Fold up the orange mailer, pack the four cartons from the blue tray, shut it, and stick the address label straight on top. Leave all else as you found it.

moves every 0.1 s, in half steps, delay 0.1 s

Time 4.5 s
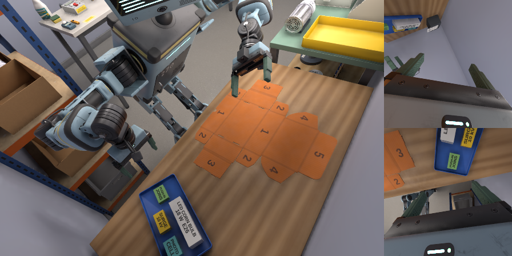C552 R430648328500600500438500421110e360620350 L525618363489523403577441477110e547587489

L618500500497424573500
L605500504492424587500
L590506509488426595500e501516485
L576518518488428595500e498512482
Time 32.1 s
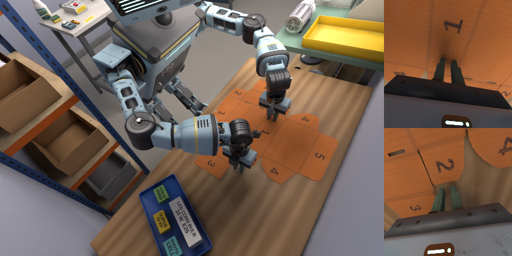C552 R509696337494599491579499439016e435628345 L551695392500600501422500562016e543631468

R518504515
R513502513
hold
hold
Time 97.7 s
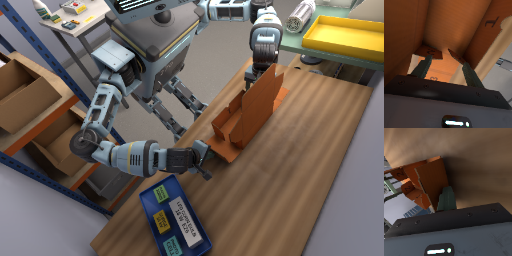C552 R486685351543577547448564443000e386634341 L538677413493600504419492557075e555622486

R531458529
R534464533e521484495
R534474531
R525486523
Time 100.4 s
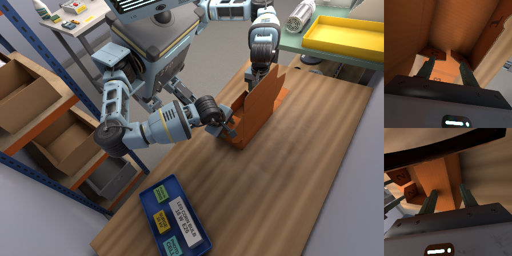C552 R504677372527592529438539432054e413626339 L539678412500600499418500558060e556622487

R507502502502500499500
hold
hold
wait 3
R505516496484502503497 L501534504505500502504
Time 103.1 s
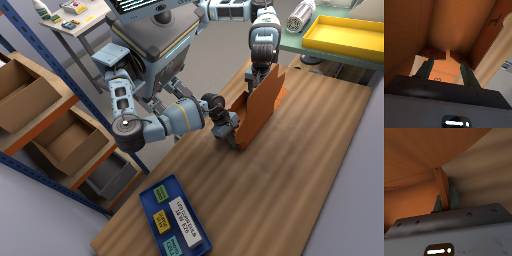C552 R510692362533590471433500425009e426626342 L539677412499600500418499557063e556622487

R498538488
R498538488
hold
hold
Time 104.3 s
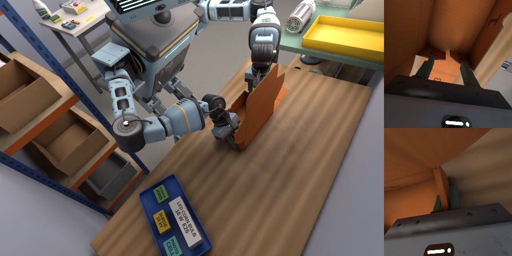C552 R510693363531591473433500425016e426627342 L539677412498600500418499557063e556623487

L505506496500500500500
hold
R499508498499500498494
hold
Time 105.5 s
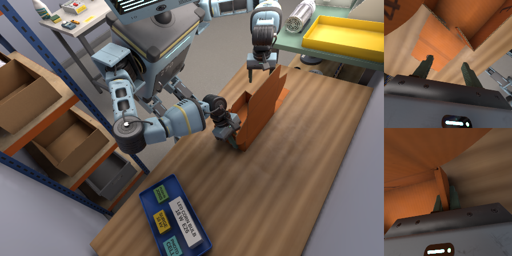C552 R511693362532591473433501425010e426627342 L546671431501600500401501515084e562618508

L565530554506440492500
L566530551506440492500
L566530549505442490500e502502537
L566532549505442490500
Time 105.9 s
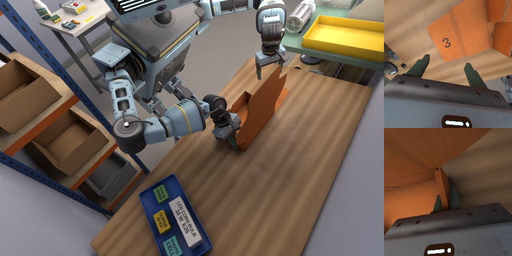C552 R511693362532591473433501425010e426627342 L560677444507600505405508469085e563620518

L566530549504440488500
L566530551504440488500
L562532544503448490500
L538538523502470495500
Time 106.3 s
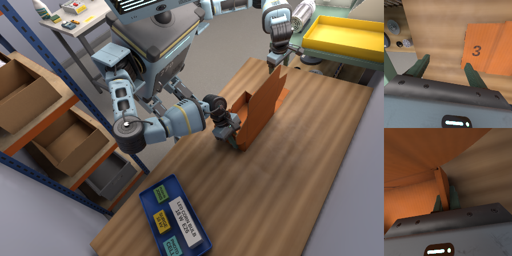C552 R511693362532591473433501425010e426627342 L574683455512599513429517432085e563623525

L515542499
L506540492
L502536495
L501532497500500500500e501506496
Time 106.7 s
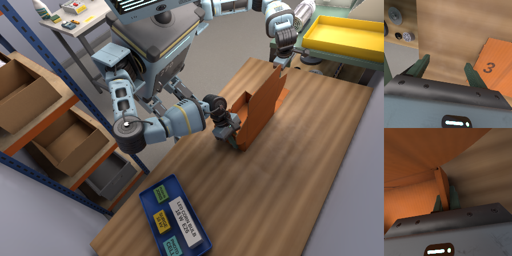C552 R511693362532591473433501425010e426627342 L578691456512598514435519426085e563627523

L501526497
hold
L502518499
hold
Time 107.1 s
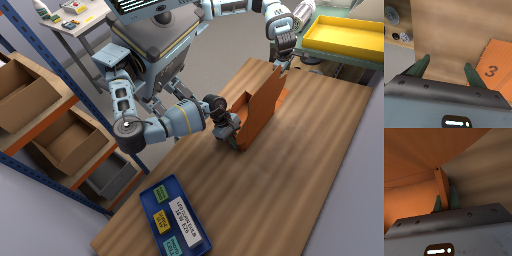C552 R511693362532591473433501425010e426627342 L577694456511598513435517426084e563627524

hold
hold
L496514489
L490510478504502499500
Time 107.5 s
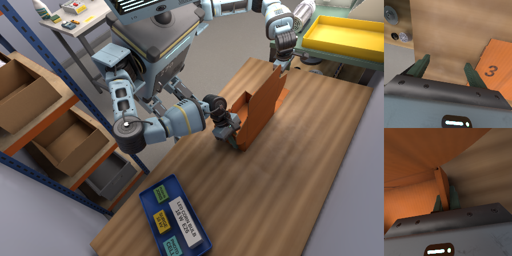C552 R511693362532591473433501425010e426627342 L577694456511599513435517426084e563627524

L486510471
R501524502499500498500 L485512474
L487512479
L490512484
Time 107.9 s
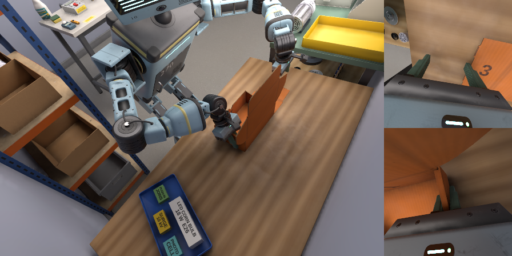C552 R511693362531591472433500425010e426627342 L576694452512598514435519426083e563627520

L494508487
L494506489
L494500489
L494492487
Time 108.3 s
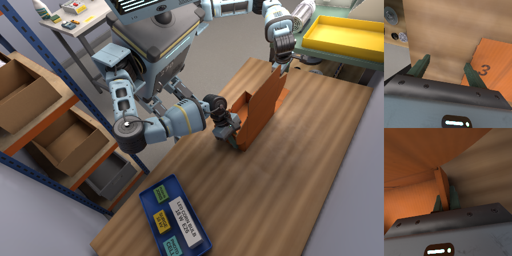C552 R511693362531591472433500425010e426627342 L575693452512598515435519426084e563627519

L492480488
L491472486
L488472483
L485474480
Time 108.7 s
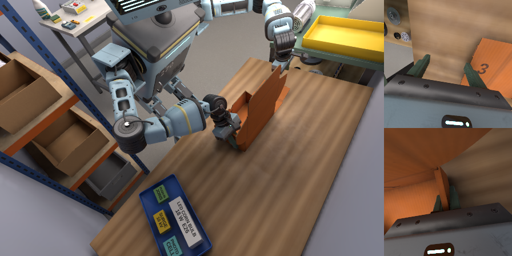C552 R511693362531591472433500425010e426627342 L575689452513598516435520426083e563626519

L484476478
L487480481495502504500
L504496501489502510500
L522516522480502515500e499508559
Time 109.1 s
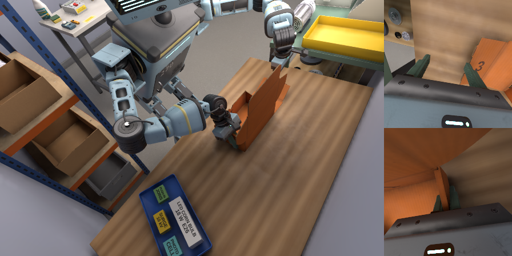C552 R511693362532591472433500425010e426627342 L574684450510599513435516426084e563624520

L526546525480502515500e498520556
L518562517484502514500
L509554508491500510500
L504530501495500504500
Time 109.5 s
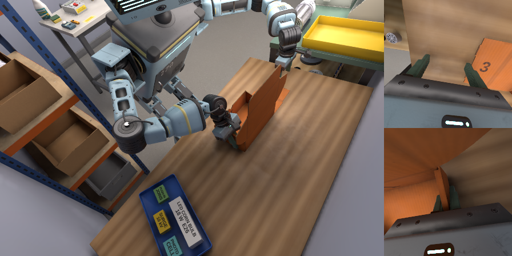C552 R511693362532591472433500425010e426627342 L578694455500600501433501426085e563628528

L502514499
hold
hold
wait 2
L492508488499500503500
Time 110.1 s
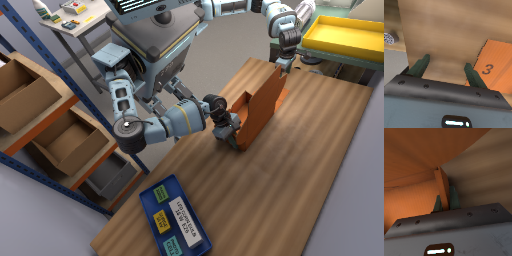C552 R511693362532591472433500425010e426627342 L578696454500600500433500426085e562630529

L481506477
L479494476
L482480479
L484462478
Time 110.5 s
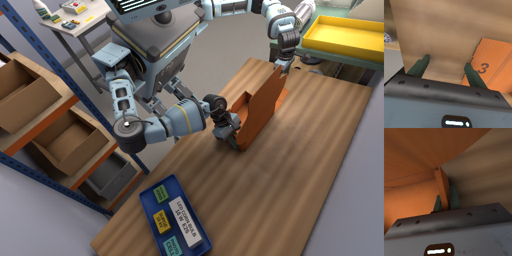C552 R511693362531591472433500425010e426627342 L575695452500600501434500425084e563629527

L477456470
L467460460495500504500e502480480
L460470452490502508500
L457492447484502514500
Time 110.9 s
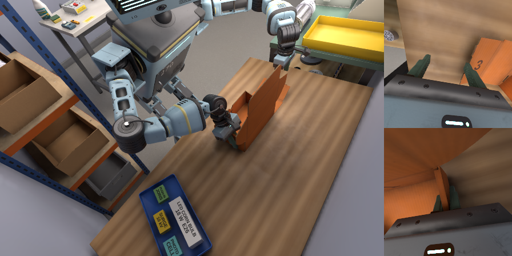C552 R511693361531591472433500426010e425627342 L572685449499600499434499425082e563625524

L464506455482500517500
L473494465481500517500
L471482465481500517500
L470472462484500514500
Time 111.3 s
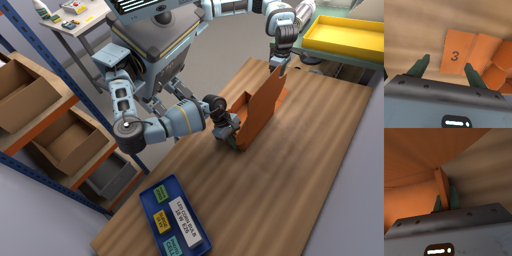C552 R511693361531591472433500425010e426627342 L563684439487598486435481427085e563629523

L468472462487500513500
L481482475492500507500
L494494489
L501500497
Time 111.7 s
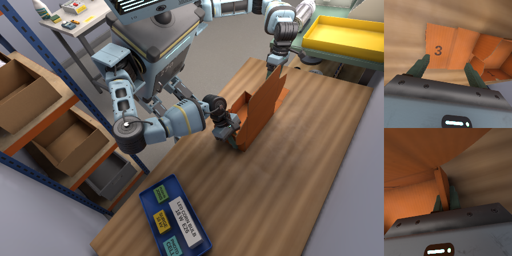C552 R511693361531591472433500425010e426627342 L558679433480596478436471429085e563629521

hold
hold
hold
L536508538515500488500e501482508
L570516575528500476500e501474521
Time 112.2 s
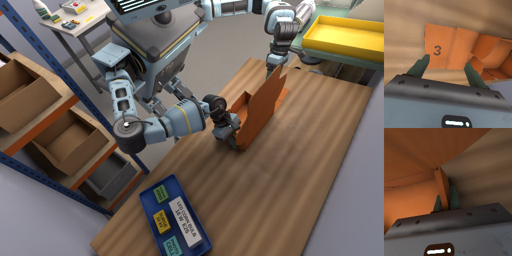C552 R511693362531591472433500425010e426627342 L559679434481596480436472428085e563627522

L580526587531500473500e500482523
L574540580528500478500e499496522
L556554559519500483500
L533564535511500490500
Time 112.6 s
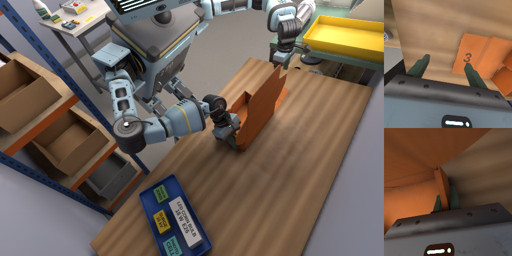C552 R511693362531591472433500425010e426627342 L575686451500600500433500425085e563626527

L515554514505500496500
L505540502
L501524497
L499514498
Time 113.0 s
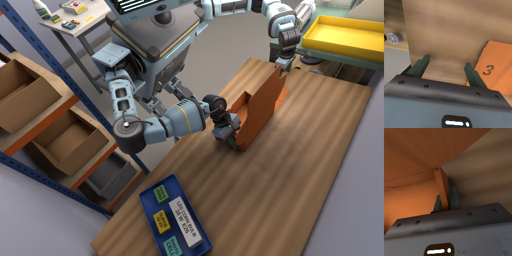C552 R511693362531591472433500425010e426627342 L578695455503600503433504426084e563629528

L500514500
hold
hold
L500514500504500499500
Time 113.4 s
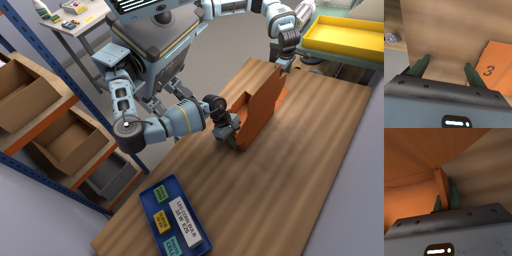C552 R511693362531591472433500425010e426627342 L578696455502600502433503426084e563630528

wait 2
L495510491
L488508485
L485508482500500500500
L486508484499500503500
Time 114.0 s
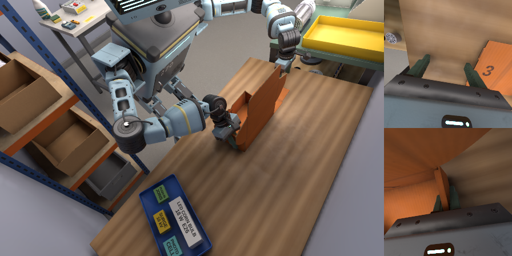C552 R511693362531591472433500425010e426627342 L577695453502600503433504425084e563630527

L489504487497500503500
L492498490494500506500
L494492489489500510500
L490486484484500514500
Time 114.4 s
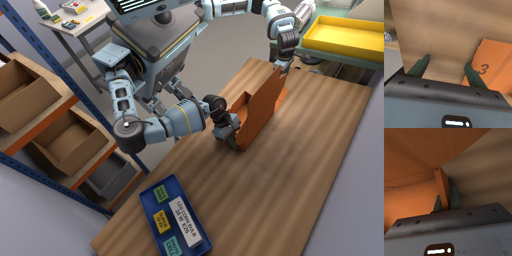C552 R511693362531591472433500425010e426627342 L575695452499600499434499425084e563630528

L484484478479500518500e498496520
L480484471476502521500e499498515
L471484464477502520500e498510507
L464486455481502517500e499512498
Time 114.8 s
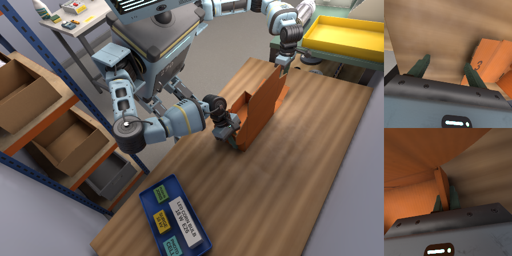C552 R511693362531591472433500425010e425627342 L573691449486598485435479427083e562631532

L457490449484502514500
R503522503 L460496452489502510500
L481492475494500506500
L495498491
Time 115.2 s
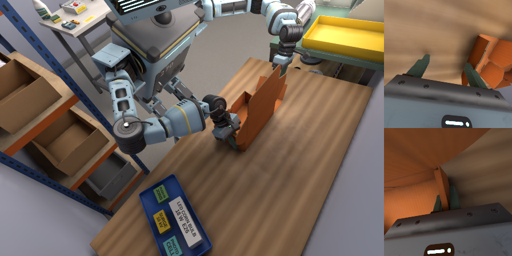C552 R511693362532591472434500425010e426627342 L566688441478594475437466430085e562632530

hold
hold
L494510489497500503479
L487520481495500504460
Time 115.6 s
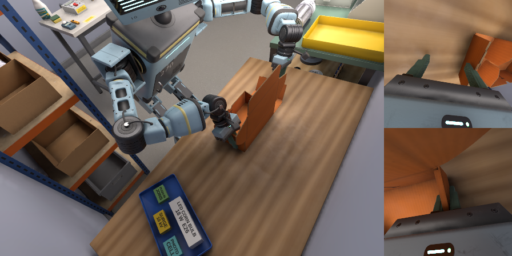C552 R511693362532591472434500425010e426627342 L565688440476593473438464430084e562633530

L483522476492502507500
L481526477492500509500
L485522480494500508500
L485512482496500506500
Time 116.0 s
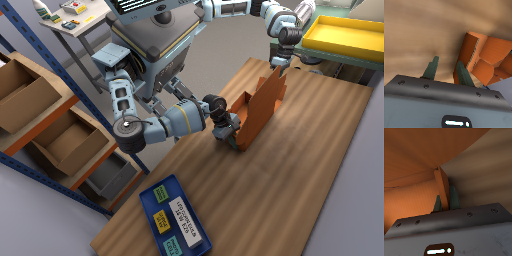C552 R511693362532591472434500425010e426627342 L562689437470589466440455434044e562635530

L481496477496500506500
L475480470494500508506
L471468465492502507500
L474464469494500506512e503486484
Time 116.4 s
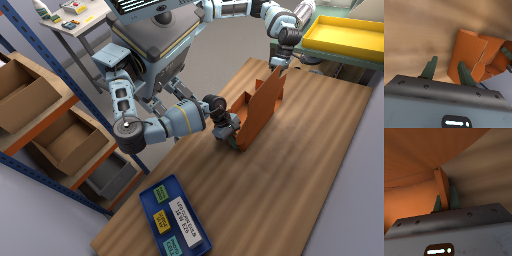C552 R511693362532591472434500425010e426627342 L557684431465586462443448436050e562636528

L472466467
L471472464498500501512
L471478464500502500500
L471486464504502499512
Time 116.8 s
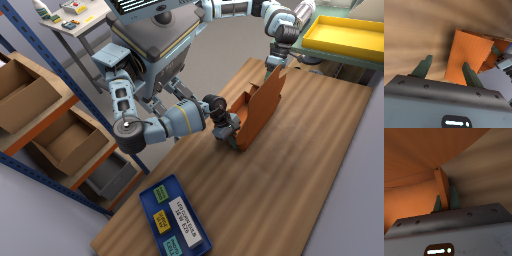C552 R511693362532591472434500425010e426627342 L551678424464585460443447437073e563633523

L471494464507500496500
L471502465510500492500
L471506465509500490500
L471508465509500490495
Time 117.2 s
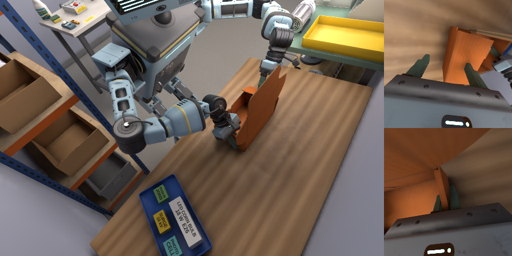C552 R511693362532591472434500425010e426627342 L545677418468588465441453434085e563631515

L475506470512500492500e495482453
L478504474510500492471e493482456
L478502472503502497500e493490462
L478504472499502503500
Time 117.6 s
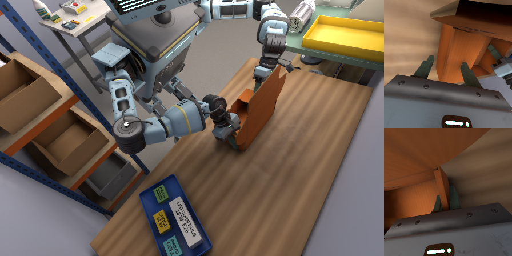C552 R511693362532591472434500425010e426627342 L538677411474592471439461432054e561628503

L487504481497500503500
hold
hold
hold
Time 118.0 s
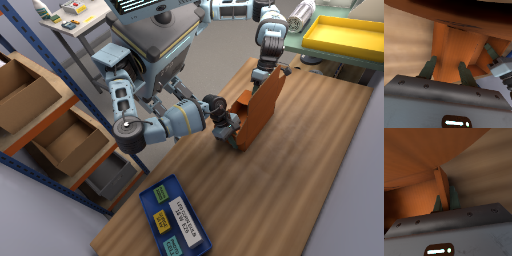C552 R511693362532591472434500425010e426627342 L536677409472591469439459432054e561628502

L505516496506498485497
L508528493512494473500
L510528492510494473493
L511522494507496478500
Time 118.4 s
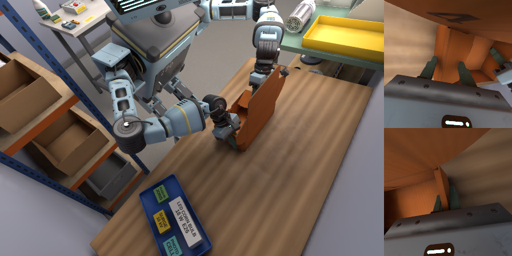C552 R511693362532591472434500425010e426627342 L537680408485595473436470429046e560627499

L511522494506498479500
L513522494504498480490
L518526492504498475492
L523530488504498469490
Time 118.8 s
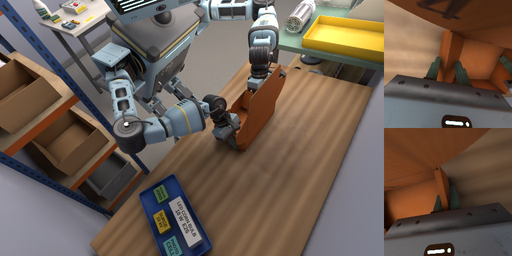C552 R511693362532591472434500425010e426627342 L540684407501597477434483427035e559624495

L528530488502498468491
L530524490498498471482
L529524492494498477500
L527526493490498484490e501504502
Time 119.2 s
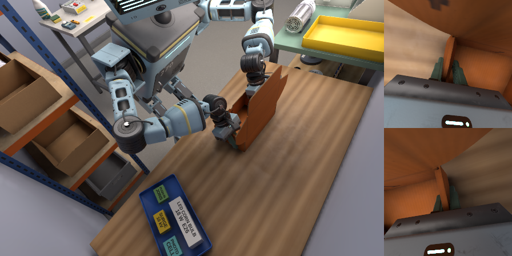C552 R511693362531591472433500426010e426627342 L545689405525594476433499426020e557624490

L523530494490500491489
L518528496493500492500
L512532498
L510534499
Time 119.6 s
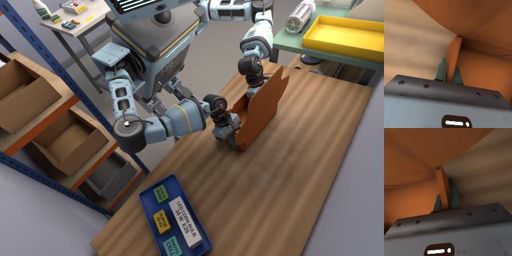C552 R511693362531591472432500426009e426627342 L548692405531591471433500426010e557624491

L508530499
hold
L508528499
hold
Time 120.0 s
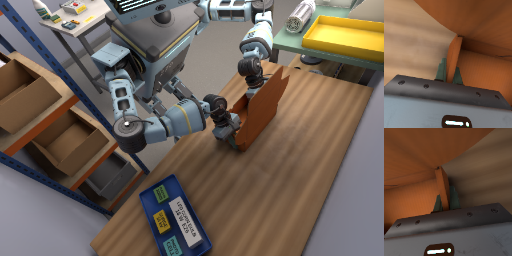C552 R511693362531591472432500426009e426627342 L548692405532590471433500426009e557625490

R501522502499496498506
L508532499
R501522502 L508538499
L508540499
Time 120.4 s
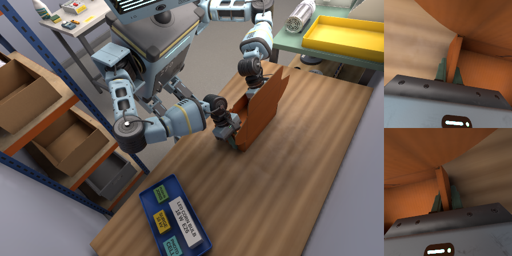C552 R511693362531591473433501426015e426627342 L548693405531591471433500426010e557625490

hold
hold
L508550499
L508560499
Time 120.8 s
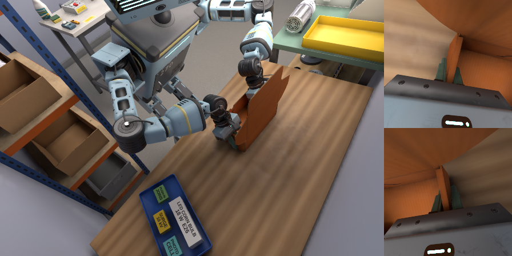C552 R511693362531591473433501425015e426627342 L548693405531591471433499426010e557626490

L508562499
L508564499500498500506
hold
R505506496500500500500 L505506496500500500500
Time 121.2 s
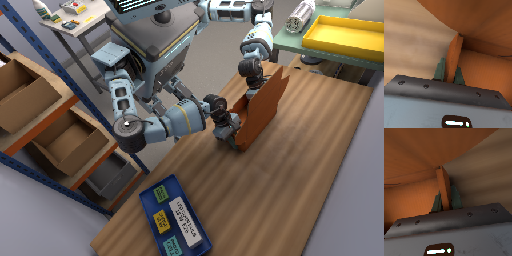C552 R511693362531591473433501425015e426627342 L547694405529592473433499426016e557626490

L507502496499500498500
hold
L500508500497500497494
R499506498
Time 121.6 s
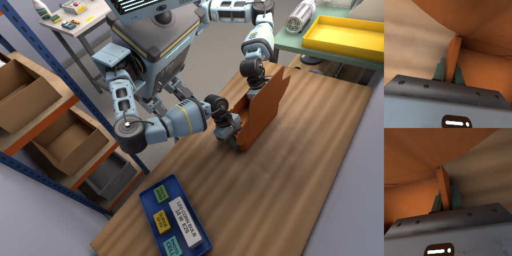C552 R512693362531592474433501425015e426627342 L548693404529592473433500426016e557626490

hold
R500506500500500500509 L497508499497500499513
hold
R499500498500500500506 L498504501497500499512
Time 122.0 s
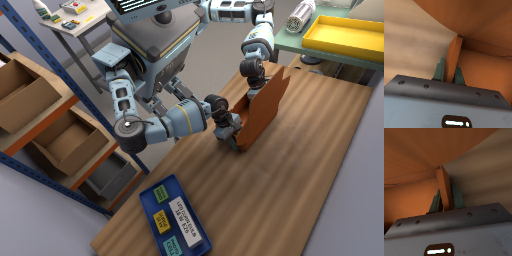C552 R512693362530592474433501425024e426627342 L548693404529592473433499426023e557626490

R492474503501498502500 L491478510500500500500
R484440510501496504500 L481444519503500503500e504462511
R470412519505496509500 L473416526506502506500
R455404524511498513540 L469412534510504511522
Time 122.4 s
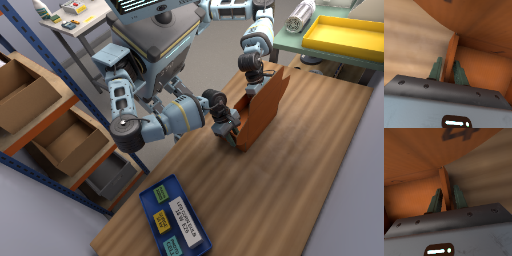C552 R509684363529593476435500424028e425624342 L546685407528593474433499426028e558622491

R444410515511500513540e464452493 L476426536510516511500
R434420497510500511540e448458490 L488442532506530506500e509470537
R426440470508500510540e427474489 L500460532503544503500e512480549
R422458444507500508539e413486492 L508472529499556503500e513496557
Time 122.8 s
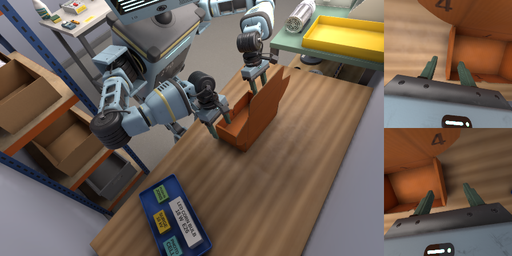C552 R494664363520596483435500424086e412613340 L542669415517595475419499442050e560613501

R420480426506500506500 L513484532498560501500e514504561
R425490416504500505500 L515482531497560499500
R425496411504500507500e417514503 L513482532497560499500
R427496409504500507500e425506509 L515482531497562499500
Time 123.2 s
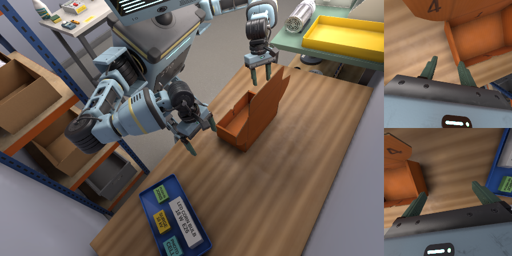C552 R479661347516598487435500424110e396615339 L544665421505595469402498478050e562614511

R427500409504500507500e432508511 L515484531497562499500
R425500410504500507500e441512512 L515486531497560499500
R425496410504500505500e445512512 L515480531497562499500
R425498411504500505500e456510513 L513482532497562499500
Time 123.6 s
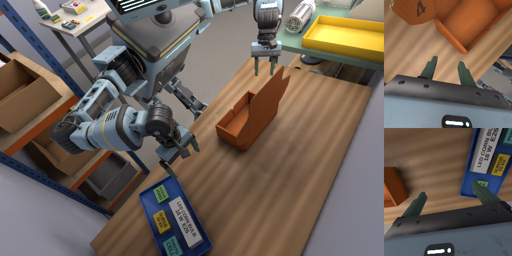C552 R463660327512599490435500424110e381617341 L547661428491594468403499525050e563615521

R425498411504502505500e466504512 L512484528497556499500
R427498409504502505500 L513488525498550501500
R433498415504500505500 L508490518498538501500
R439498426502500506500 L506496511500522500500
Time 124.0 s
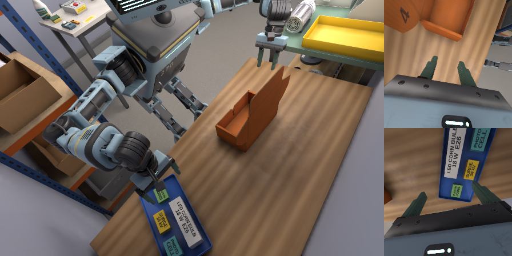C552 R444660305508600495435501424110e372619344 L550658434477594473422499563050e563617525

R457498447501500504500 L501498504499510498500
R474500469
R489500487499500503500 L500500500
hold
